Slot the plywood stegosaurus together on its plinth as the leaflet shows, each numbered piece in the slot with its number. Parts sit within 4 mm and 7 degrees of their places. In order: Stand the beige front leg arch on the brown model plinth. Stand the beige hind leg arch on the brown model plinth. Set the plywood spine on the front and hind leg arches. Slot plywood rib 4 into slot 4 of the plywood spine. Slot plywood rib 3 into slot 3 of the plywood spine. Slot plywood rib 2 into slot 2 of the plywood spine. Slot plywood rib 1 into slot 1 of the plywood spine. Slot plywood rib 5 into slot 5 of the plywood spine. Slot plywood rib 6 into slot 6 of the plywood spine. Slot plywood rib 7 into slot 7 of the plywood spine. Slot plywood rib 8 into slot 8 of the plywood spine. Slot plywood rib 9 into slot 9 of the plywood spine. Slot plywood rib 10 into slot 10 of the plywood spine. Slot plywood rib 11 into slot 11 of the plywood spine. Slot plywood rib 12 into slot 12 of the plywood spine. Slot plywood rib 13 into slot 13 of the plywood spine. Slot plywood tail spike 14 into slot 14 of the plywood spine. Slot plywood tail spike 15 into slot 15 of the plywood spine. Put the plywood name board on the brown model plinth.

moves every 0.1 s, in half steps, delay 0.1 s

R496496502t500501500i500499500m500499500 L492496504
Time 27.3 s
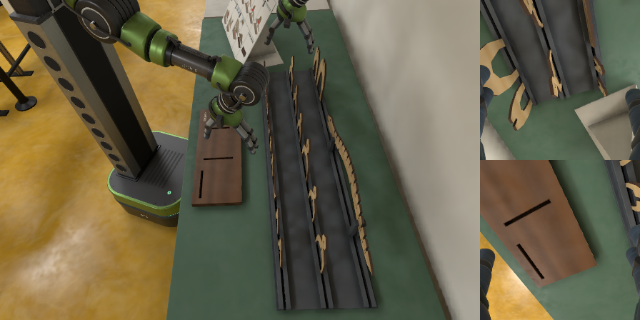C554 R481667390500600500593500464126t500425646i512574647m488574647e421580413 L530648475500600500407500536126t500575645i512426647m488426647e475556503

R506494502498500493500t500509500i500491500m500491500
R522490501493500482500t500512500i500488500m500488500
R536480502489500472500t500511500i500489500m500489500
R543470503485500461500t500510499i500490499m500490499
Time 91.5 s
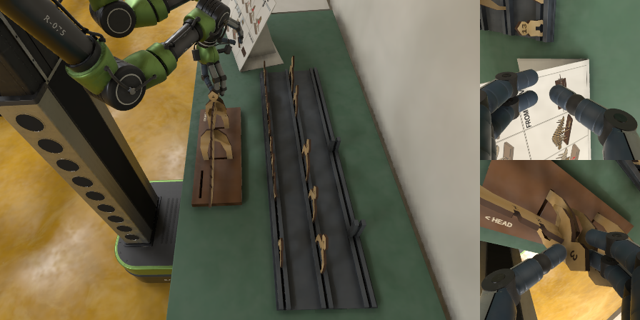C554 R467662440507590457560462430015t500499642i512532647m488530648e424603381 L481668514550587500413550500011t500499640i512471647m488471647e400607462

Rm500500499
Rm500500499
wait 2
R497484500
R497466500
R497444500
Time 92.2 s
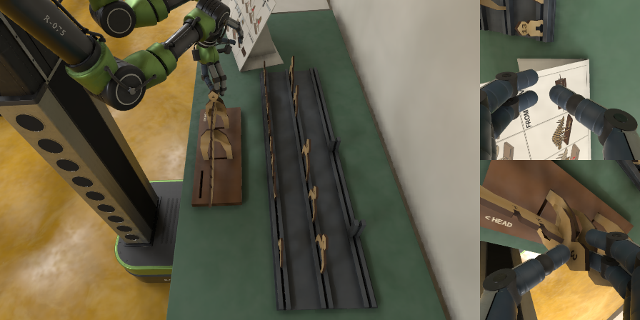C554 R467661440507590457560462430013t500501641i512532647m488529647e424603381 L481668514550587500413550500011t500499640i512471647m488471647e400607462

R500432497500498500500
R510438490501488496500
R526454479502476494500
R541476469503462490500
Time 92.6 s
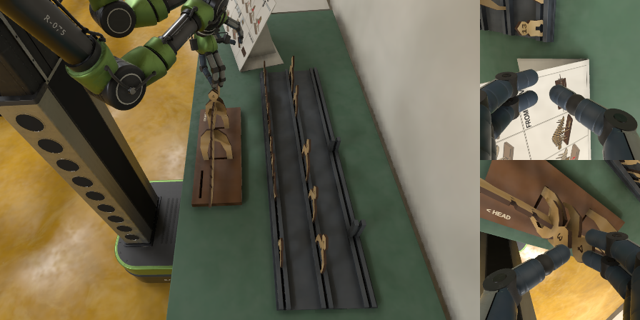C554 R467652440508590458561462431013t500501641i512532647m488529647e424603381 L481668514550587500413550499011t500499640i512471647m488471647e400607462

R555492461503452487500
R562508455502444484500
R567518448502438484500
R569526442501434486500
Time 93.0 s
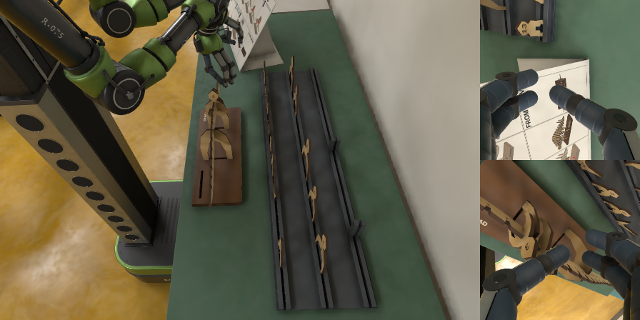C554 R476650434524590463574459447013t500501640i512532647m488529647e423604378 L481668514550587500413550500011t500499640i512471647m488471647e400607462

R569530439500430487500
R566534437498428489500
R563536435498426493500
R558536431495426496500
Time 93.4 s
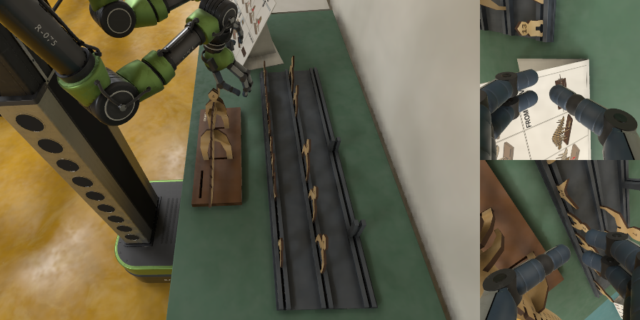C554 R488655425542588477585453478013t500501640i512532647m488529647e421605371 L481668514550587500413550500011t500499640i512471647m488471647e400607462

R553536430491426498500
R549536429487428500500
R547536432486428502500 L498498499
R541538436486432505500
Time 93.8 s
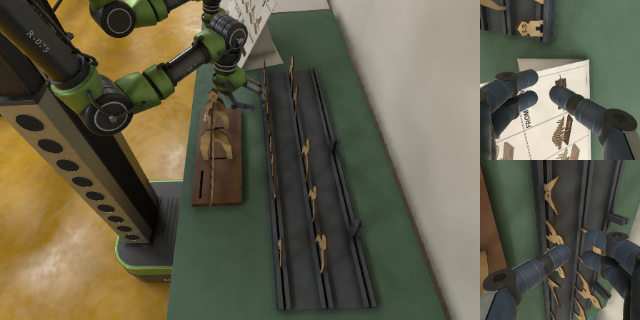C554 R498661415550586494586452516013t500501640i512532647m488529647e419606366 L481668514550587500413550500011t500499640i512471647m488471647e400607462

R535538441486436505500
R529540449488444503500
R524540458489454502500
R516542472493470500500
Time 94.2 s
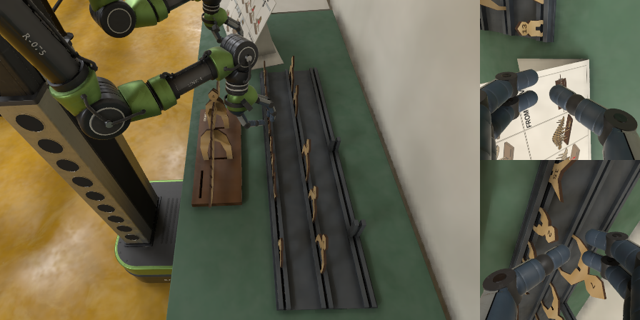C554 R505667405548588506575456550013t500501640i512532647m488529647e419606364 L481668514550587500413550500011t500499640i512471647m488471647e400607462

R508540486
R502530494
hold
R498504499500500500500
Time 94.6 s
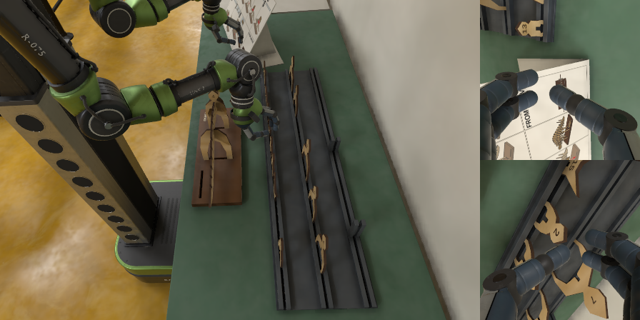C554 R507674402547588509567458561013t500501640i512532647m488529647e419606364 L481668514550587500413550500011t500499640i512471647m488471647e400607462

hold
hold
R498506499
R500516500
R500532500
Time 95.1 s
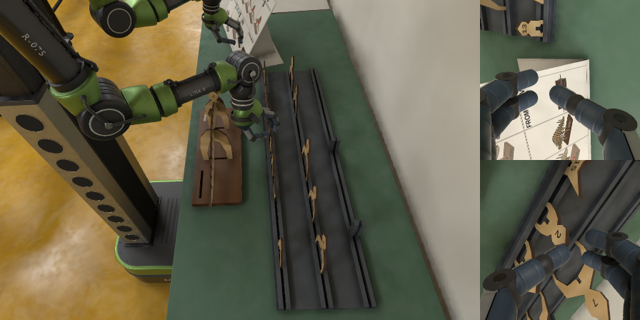C554 R507675402546588509567458561013t500501640i512532647m488529647e420606364 L481668514550587500413550500011t500499640i512471647m488471647e400607462

R499544502
R497546500
R498540499
R497526498
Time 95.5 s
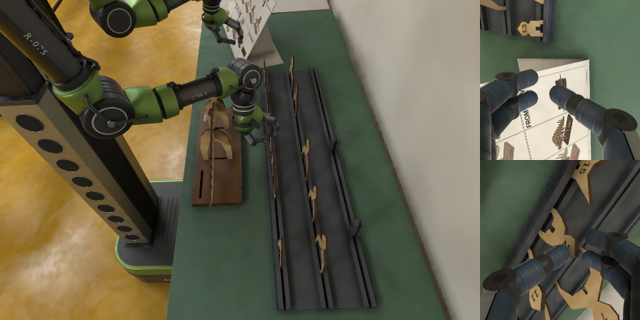C554 R508681402546588509567458561013t500501640i512532647m488529647e421606365 L481668514550587500413550500011t500499640i512471647m488471647e400607462

hold
R498504499
hold
hold
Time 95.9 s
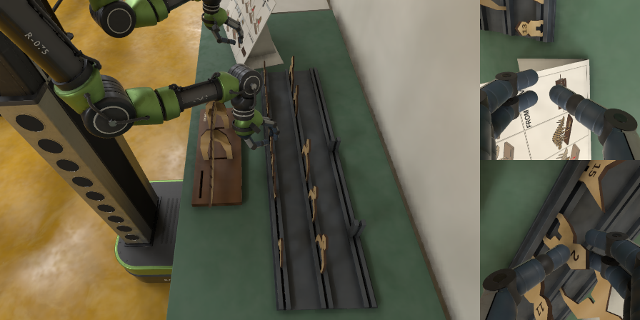C554 R508685402546588509567458561013t500501640i512532647m488529647e422606365 L481668514550587500413550500011t500499640i512471647m488471647e400607462

hold
Rt500509494m500492502
Rm500493502
Rt500508494m500492502
Rm500490500
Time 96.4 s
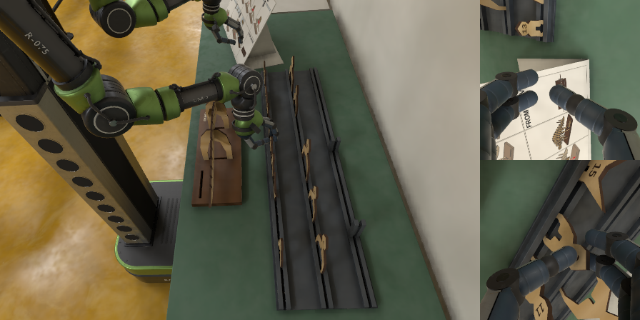C554 R508685402546588509567458561002t500509635i512532647m488523649e422606365 L481668514550587500413550500011t500499640i512471647m488471647e400607462

Rt500502498m500489499
Rt500503498m500487498
Rt500504497
Rt500506497
Rt500507496
Rt500508496
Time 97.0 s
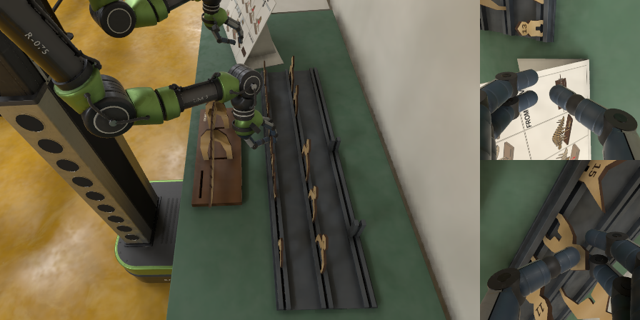C554 R508685402546588509567458561000t500509635i512532647m488520650e422606365 L481668514550587500413550500011t500499640i512471647m488471647e400607462

hold
hold
hold
R498484499
R498470499
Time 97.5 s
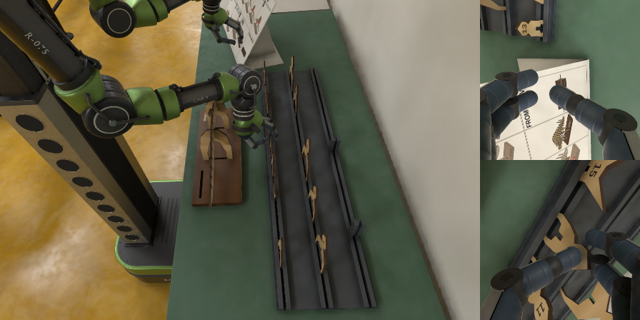C554 R508685402546588509567458561000t500511635i512532647m488522651e422606365 L481668514550587500413550500011t500499640i512471647m488471647e400607462

R498450499
R497436500501504498500
R485424506504514498500
R469422517507528498500
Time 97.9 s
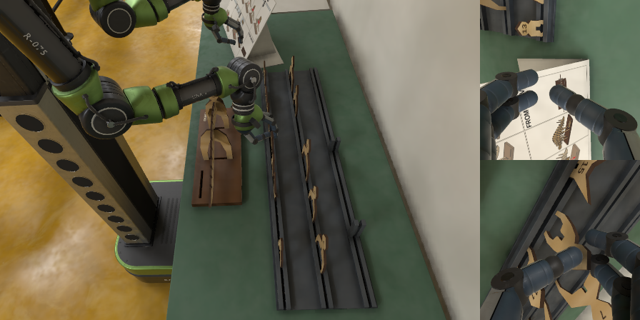C554 R508678402547588509568458560000t500511635i512532647m488522651e420606364 L481668514550587500413550500011t500499640i512471647m488471647e400607462

R456422532511542496500
R448428546514554495500
R445434562516562495500
R445440576519566495500
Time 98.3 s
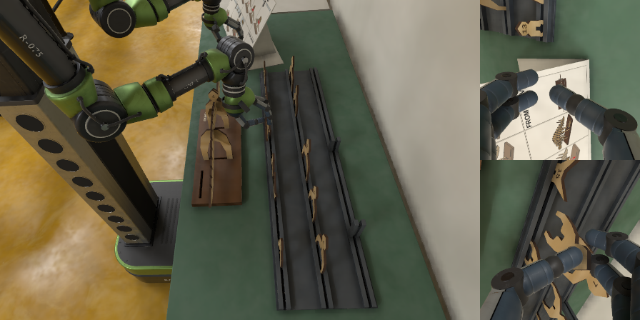C554 R502665406550587504577454543000t500512635i512532647m488522651e416607363 L481668514550587500413550500011t500499640i512471647m488471647e400607462

R444444586519568495500
R444448593517570498500
R443450598514570501500
R441450601510570503500
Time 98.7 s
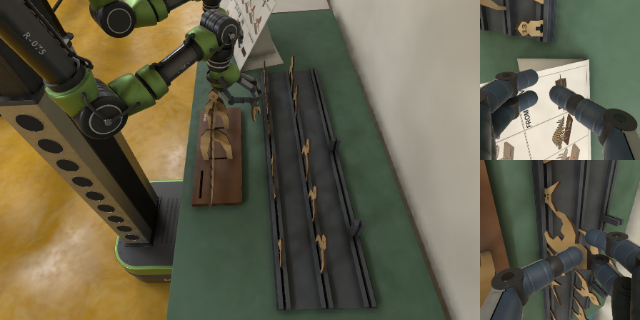C554 R493656419552585492585448506000t500512635i512532647m488522651e417607366 L481668514550587500413550500011t500499640i512471647m488471647e400607462

R440452598507570508500
R440454595504570511500
R439462587501568516500
R438472578498568516500
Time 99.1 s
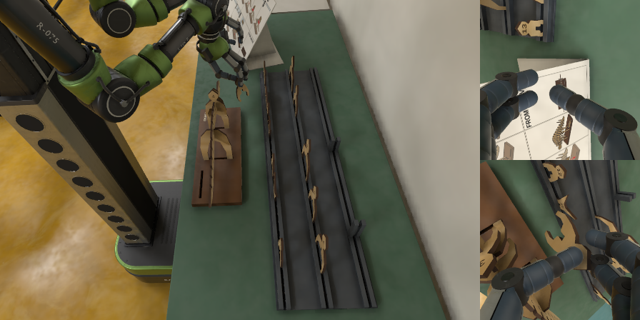C554 R484648435543587476582451470000t500512634i512532647m488522651e422604376 L481668514550587500413550500011t500499640i512471647m488471647e400607462

R437492563495566519500
R439512547493562520500
R444536528494554518500
R450554510493546515500
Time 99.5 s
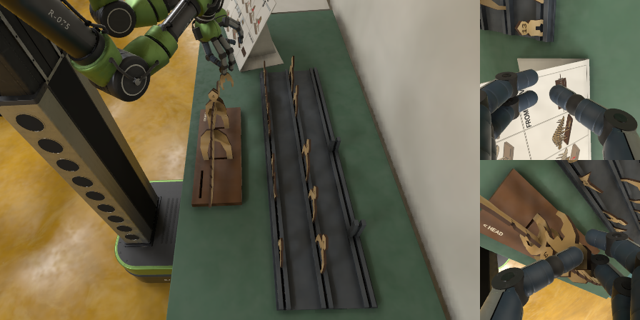C554 R473646447523589461569457442000t500512634i512532647m488522651e426601386 L481668514550587500413550499011t500499640i512471647m488471647e400607462

R466558499496530509500
R480552493498516506500
R492534494
R496518495
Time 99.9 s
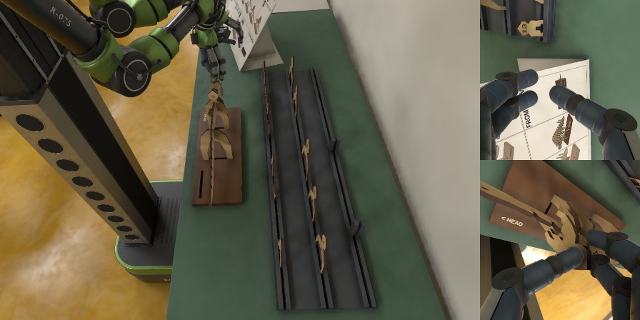C554 R466655448508589455559459431000t500512634i512532647m488522651e426600388 L481668514550587500413550500011t500499640i512471647m488471647e400607462

hold
hold
hold
hold
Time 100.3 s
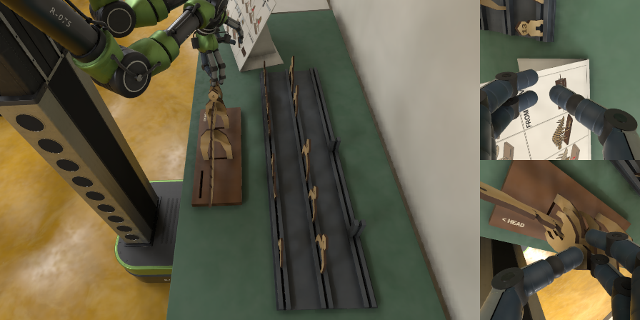C554 R466657448507589455559460430000t500512634i512532647m488522651e426600387 L481668514550587500413550499011t500499640i512471647m488471647e400607462

R498500496
R498506496503498500500
R499510494506496502500
R499512494
R499512494
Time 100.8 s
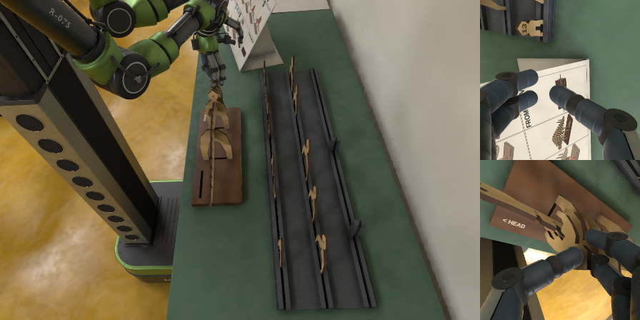C554 R466658447507590457560461430000t500512634i512532647m488522651e426601387 L481668514550587500413550499011t500499640i512471647m488471647e400607462

R498514496
R497514498
R497514498
R497514498
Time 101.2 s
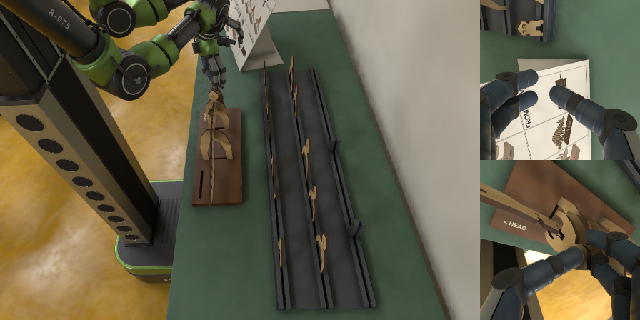C554 R466661447507590457561462430000t500512634i512532647m488522651e426601386 L481668514550587500413550500011t500499640i512471647m488471647e400607462

R497514498
R498514499
R498514499
R498514499
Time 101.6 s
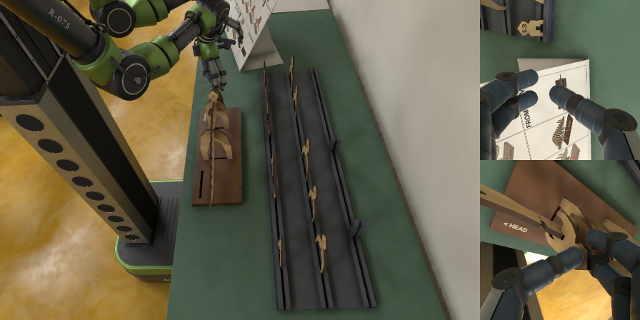C554 R466663447507590457561462430000t500512634i512532647m488522651e426601386 L481668514550587500413550500011t500499640i512471647m488471647e400607462

R497514498
R498512499
R498508499
hold
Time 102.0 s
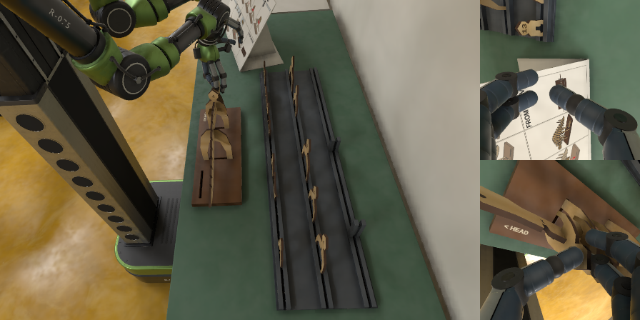C554 R466666447507590457561462430000t500512634i512532647m488522651e426601386 L481668514550587500413550500011t500499640i512471647m488471647e400607462

hold
hold
Rt500494504m500507500
Rt500489508m500511500
Rt500484510m500511500
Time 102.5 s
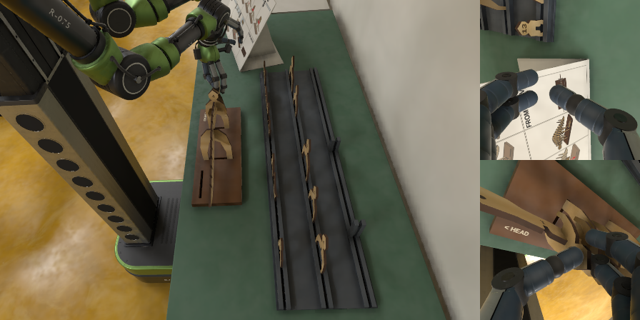C554 R466666447507590457561462430000t500512634i512532647m488522651e426601386 L481668514550587500413550500011t500499640i512471647m488471647e400607462

Rt500490506m500508499
Rt500498500m500501498
Rt500503497
Rm500498498
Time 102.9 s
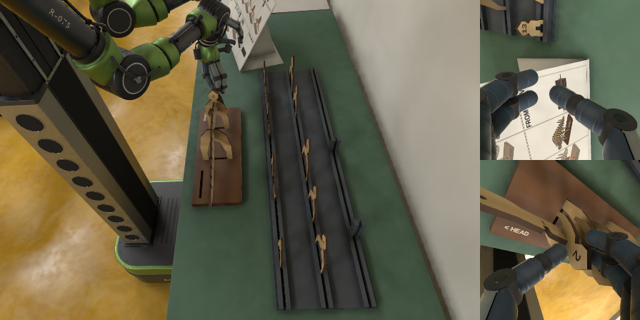C554 R466666447507590457561462430017t500499643i512532647m488532650e426601386 L481668514550587500413550500011t500499640i512471647m488471647e400607462

Rt500501499m500498498
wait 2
R497484498m500500499 L502498494503502500500
R497466498 L508498489503506500500
R498444499 L513498483504510501500
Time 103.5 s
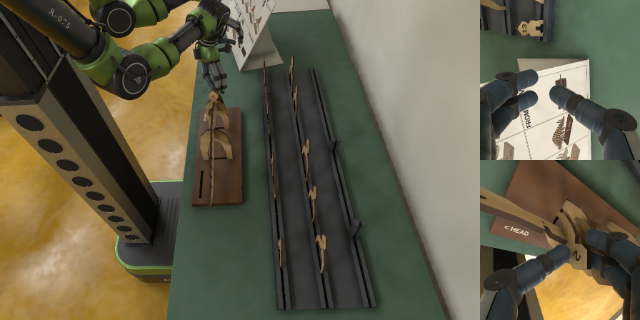C554 R466665447507590457561462430013t500501640i512532647m488529647e426601386 L482668514550587500413550500011t500499640i512471647m488471647e400607462

R501432496 L516498479506514499500
R513436477500494497500 L520498477506516499500
R529448452499488494500 L522500474506516499500
R547468425499480492500 L525500474507518500500
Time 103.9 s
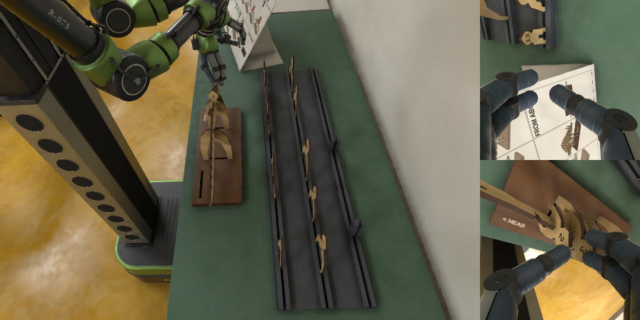C554 R467656446508590458561462430013t500501641i512532647m488529647e426601385 L484668511550587499413550507011t500499640i512471647m488471647e400607462

R561482403498474489500 L527498471507520500500
R572494386498470486500 L527498471508520499500
R579502377498468486500 L526498469508520499500
R584506368498464486500 L527500468508520499500
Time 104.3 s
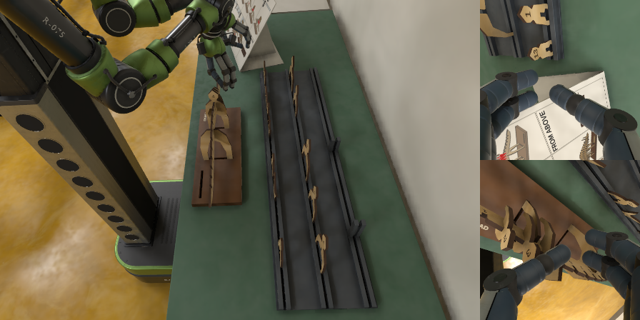C554 R477652432518590460567459439013t500501641i512532647m488529647e424604377 L489668507549587498415549518011t500499640i512471647m488471647e401607463

R586510364498462486500 L529500469508520499500
R588512361498460486500 L529500469508522499500
R590514360497460488500 L529500469507522500500
R590514360496458489500 L529500469507522500500
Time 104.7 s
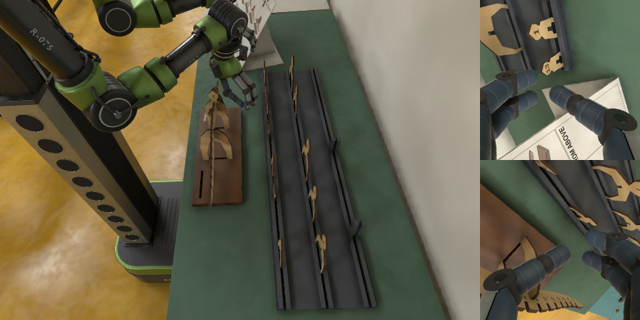C554 R492654411533588465575453454013t500501641i512532647m488529647e420606368 L494668502549587496418548530011t500499640i512471647m488471647e402607465

R590512360496458492500 L527500471510520500500
R590510360494458495500 L527502471508520499500
R589508357494458498500 L527504471508520499500
R588510358493460500500 L526504472507520500500
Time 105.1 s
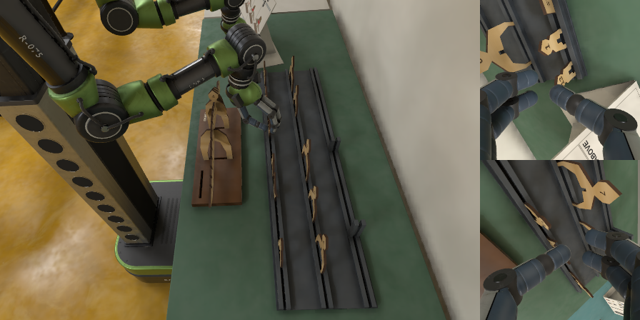C554 R509656385545585474583449476013t500501641i512532647m488529647e420606362 L499669497548587494423546544011t500499640i512471647m488471647e404607466

R587510363493462502500 L525506474507518500500
R583512372492464504500 L524508475507516500500
R577514380492466504500 L521512476506516499500
R566518394493470502500 L519516479506514499500
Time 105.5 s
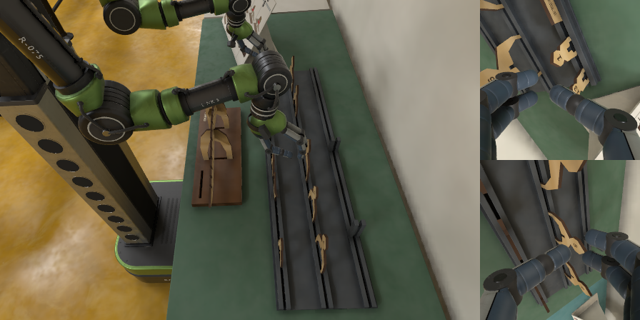C554 R522658366548585481586450494013t500501641i512532647m488529647e425606360 L503670493547588493427543553011t500499640i512471647m488471647e406607467

R554522413493476502500 L513522483506512499500
R534530443 L507530490
R516536472497492500500 L501536496
R504528491 L498528499
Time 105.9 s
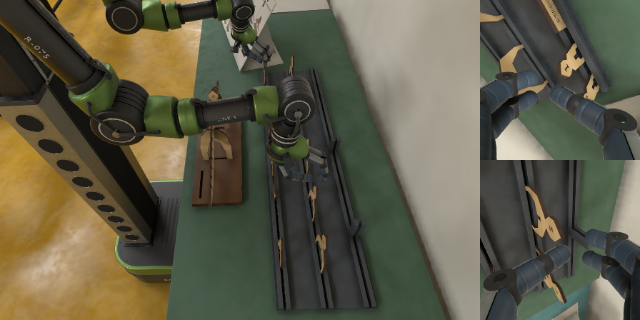C554 R532662351549586486587452508013t500501641i512532647m488529647e433604358 L506673490547588493431542559011t500499640i512471647m488471647e408607467

L497516500
R498504499
hold
L498500499
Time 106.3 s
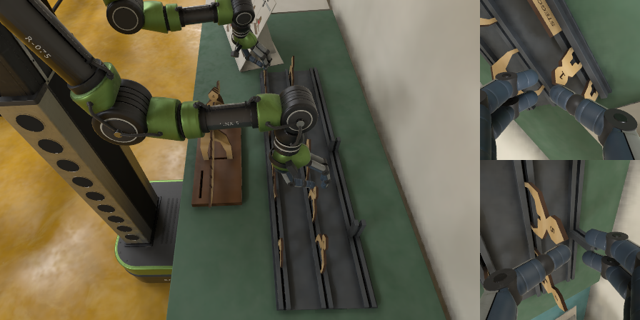C554 R533665350550586486587451510013t500501641i512532647m488529647e434603357 L506677490547588492431542559011t500499640i512471647m488471647e408607467

hold
L500502500
L500508500498500499500
L502522501
L500536500
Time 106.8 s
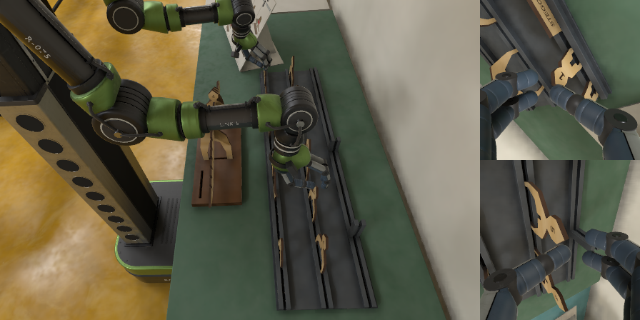C554 R533665350550586486587451510013t500501641i512532647m488529647e434603357 L506678490547588492431542559011t500499640i512471647m488471647e409607467

L500544500
L498544499
L498534499
hold
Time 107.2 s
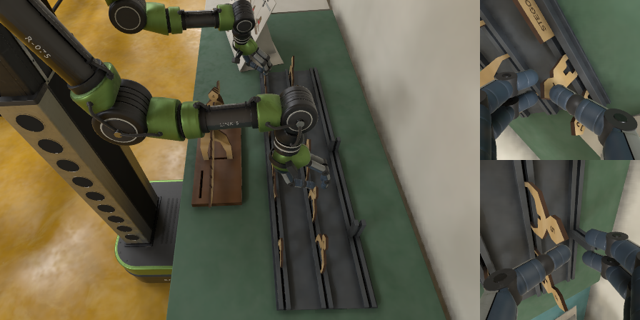C554 R533665350550586486587451510013t500501641i512532647m488529647e434603357 L507684490547588492431542559011t500499640i512471647m488471647e410607468

hold
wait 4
L499500502
hold
hold
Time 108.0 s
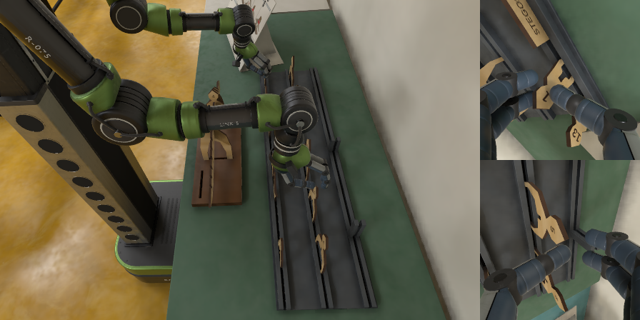C554 R533665350550586486587451510013t500501641i512532647m488529647e434603357 L507687490547588492431542559011t500499640i512471647m488471647e411607468

hold
Lt500492495i500497500m500510500
Lt500491494m500507502
Li500497500m500507502
Lt500496497m500508501
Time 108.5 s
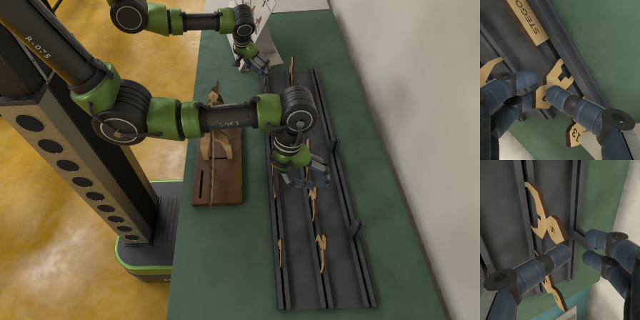C554 R533665350550586486587451510013t500501641i512532647m488529647e434603357 L507687490547588492431542559004t500494637i512469647m488476647e411607468

Lt500496497m500509501
Lt500495496m500510500
Lt500494495m500511499
Lt500494495
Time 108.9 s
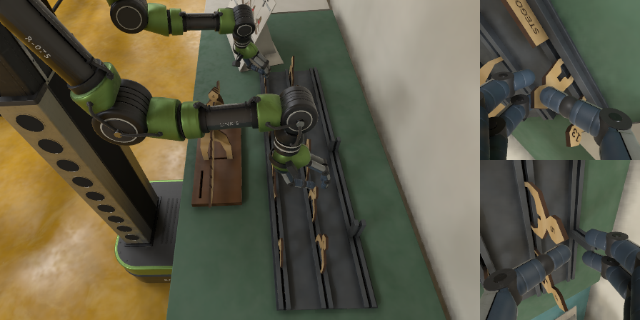C554 R533665350550586486587451510013t500501641i512532647m488529647e434603357 L507687490547588492431542559000t500490634i512468647m488479651e411607468

Lt500494495
Lt500494496
hold
hold
L499484502
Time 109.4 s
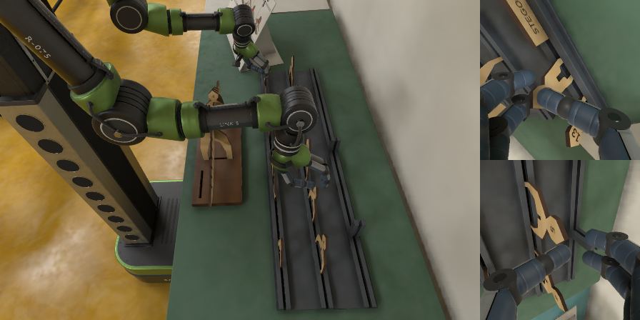C554 R533665350550586486587451510013t500501641i512532647m488529647e434603357 L507687490547588492431542559000t500488633i512468647m488479651e411607468

L499470502
L497450500
L497436498500504500500
L487430490500516500500
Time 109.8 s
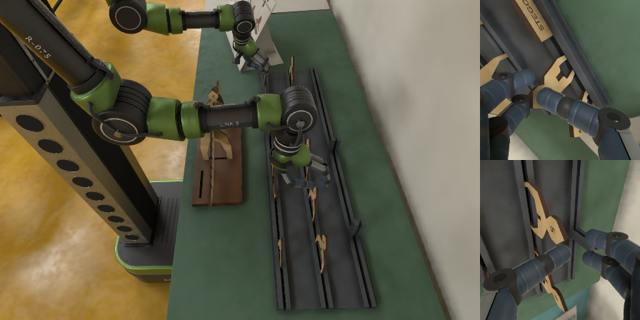C554 R533665350550586486587451510013t500501641i512532647m488529647e434603357 L507683490547588492431542559000t500488633i512468647m488479651e410607468

L475430481499532502500
L459436468499550502500
L450440460500562500500
L441444452502568501500
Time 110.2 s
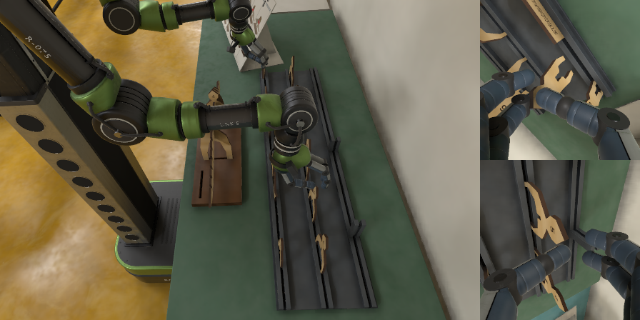C554 R533665350550586486587451510013t500501641i512532647m488529647e434603357 L504672487545588485441542568000t500488632i512468647m488478651e405607467

L437448447502572501500
L434450442502574501500
L431454439500574500500
L429456438499574502500
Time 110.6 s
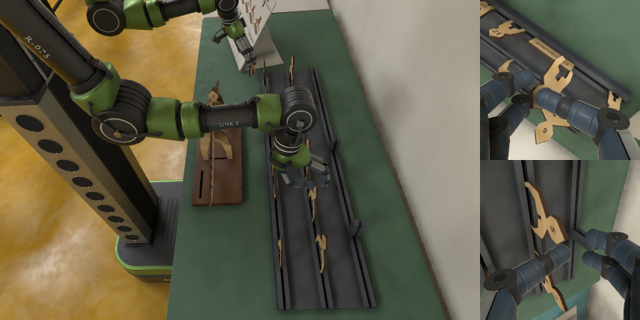C554 R533665350550586486587451510013t500501641i512532647m488529647e434603357 L494663479535588469472541587000t500488632i512468647m488478651e394606465

L429458438499574502500
L432462438499576502500
L433466439500576500500
L438472443502574501500
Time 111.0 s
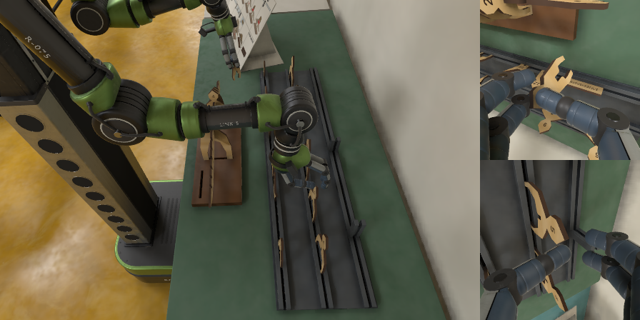C554 R533665350550586486587451510013t500501641i512532647m488529647e434603357 L482656468518589457510541590000t500488632i512468647m488478651e385605464

L443478446500572500500
L451488452499564502500
L458500460499554502500
L472516471499536502500
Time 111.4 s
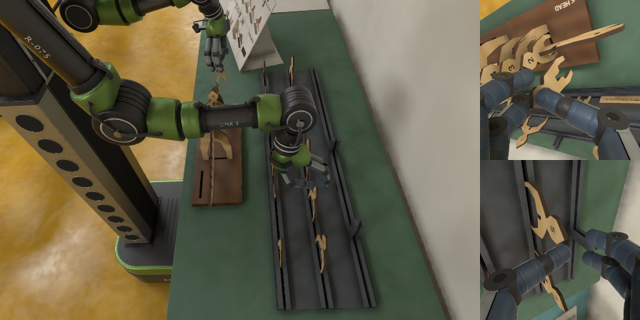C554 R533665350550586486587451510013t500501641i512532647m488529647e434603357 L472652459499589454546541579000t500487632i512468647m488478651e379603466

L483530482
L493526490
hold
L498506499
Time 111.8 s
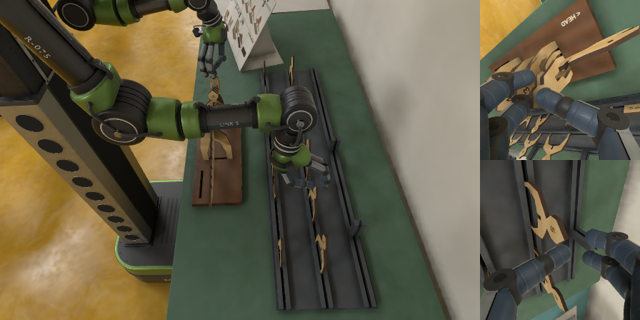C554 R533665350550586486587451510013t500501641i512532647m488529647e434603357 L469656455491589455557542571000t500487632i512468647m488478651e377602467

hold
hold
hold
R497502500 L498500499500500497500
R499506502 L498502496499498494500
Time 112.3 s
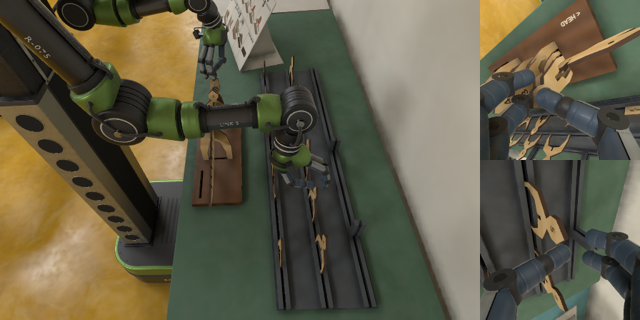C554 R533665350550586486587451510013t500501641i512532647m488529647e434603357 L469657454492589455557542571000t500487632i512468647m488478651e377602467

R498510503498502499500 L499502494499498492500
R499510502 L498506496500496493500
R499512502 L498510496
R497512500 L498512499
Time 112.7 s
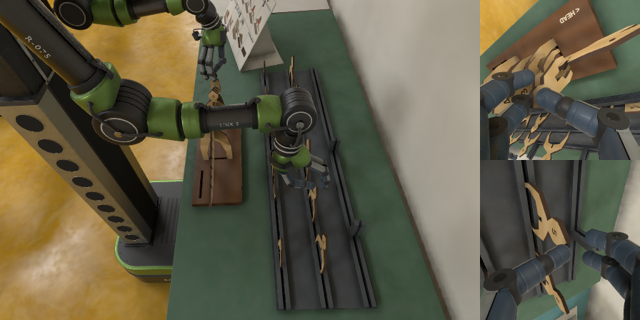C554 R533667350550585485587451509013t500501641i512532647m488529647e434603357 L469657454495589454558540571000t500487632i512468647m488478651e375602467

R497512500 L498514499
R498510499 L497514500
R498510499 L497514500
R498510499 L497514500
